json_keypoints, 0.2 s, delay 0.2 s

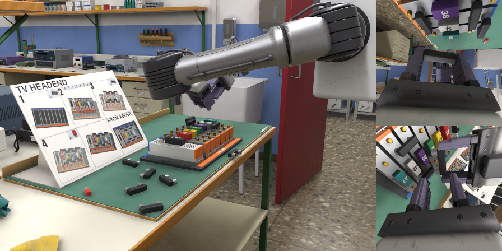R 477 -107 201, 19 74 -65, 16 62 76, 37. L 480 -48 175, -20 -55 -81, 91 -40 5, 54. Base. Camera -74 1098 417, 46 -85 -25, -88 -47 -1
{"right": {"points": [453.9, -195.3, 278.6, 472.3, -124.4, 179.3, 481.6, -88.8, 222.9]}, "left": {"points": [503.3, 18.5, 272.2, 513.5, -62.4, 176.8, 446.2, -32.8, 172.8]}, "base": [0.0, 0.0, 0.000]}

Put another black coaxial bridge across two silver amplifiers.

{"right": {"points": [447.8, -230.6, 276.9, 466.2, -159.8, 177.6, 475.6, -124.1, 221.1]}, "left": {"points": [485.3, -11.4, 269.3, 484.1, -80.9, 166.5, 435.6, -40.3, 159.3]}, "base": [0.0, -0.1, 0.000]}
